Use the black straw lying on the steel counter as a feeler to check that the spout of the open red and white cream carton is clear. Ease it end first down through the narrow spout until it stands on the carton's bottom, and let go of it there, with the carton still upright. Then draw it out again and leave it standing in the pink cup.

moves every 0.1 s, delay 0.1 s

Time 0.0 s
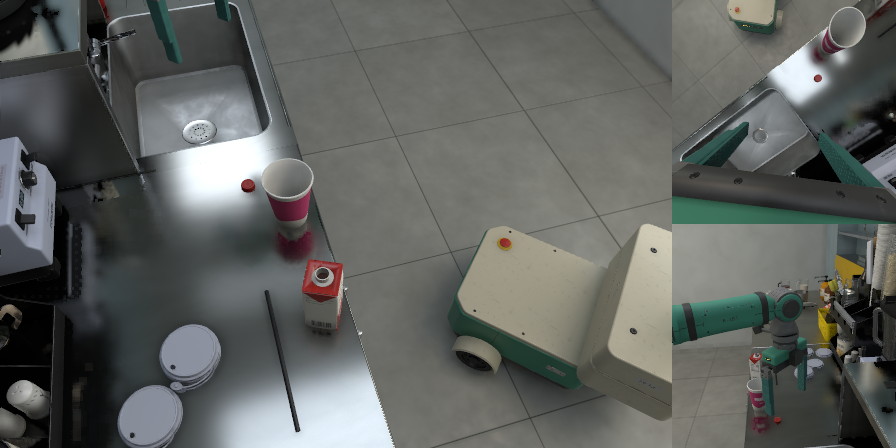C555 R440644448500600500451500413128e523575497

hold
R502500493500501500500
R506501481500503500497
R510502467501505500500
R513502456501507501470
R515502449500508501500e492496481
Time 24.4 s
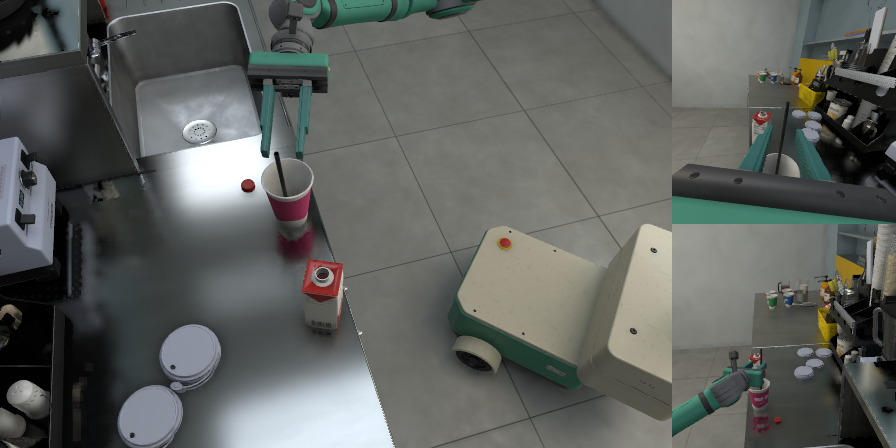C555 R479652389496526404400500504042e559657509

R501487520500500500500
R500490515
R501495508
R501498503
hold
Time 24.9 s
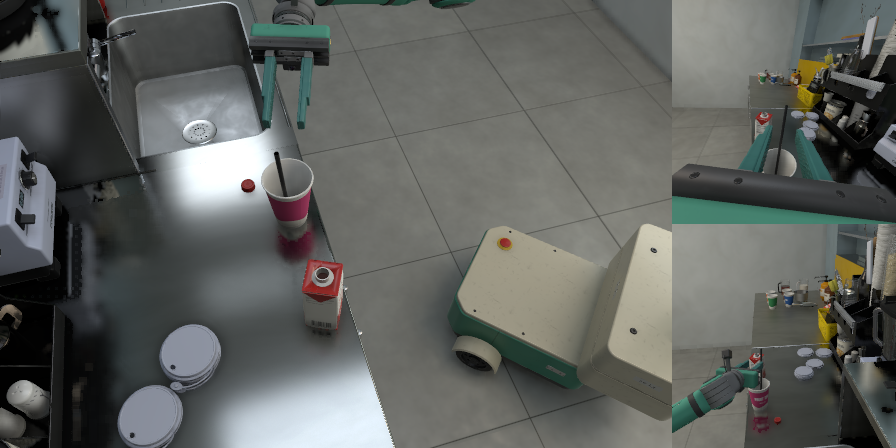C555 R479646397496526404400500504042e562654514

hold
hold
hold
hold
hold
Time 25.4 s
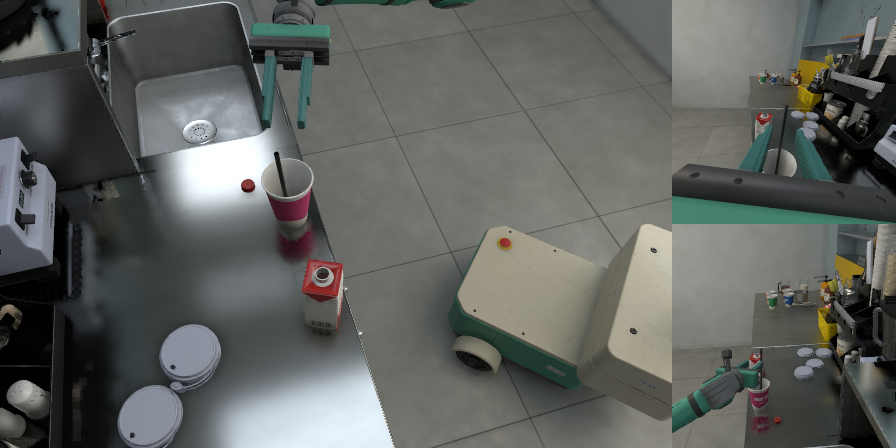C555 R479646397496526404400500504042e562654514

hold
hold
hold
hold
hold
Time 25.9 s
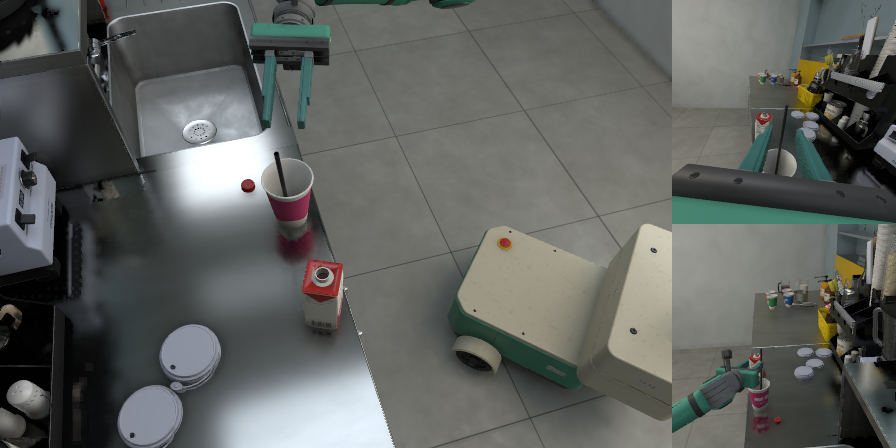C555 R479646397496526404400500504042e562654514

done
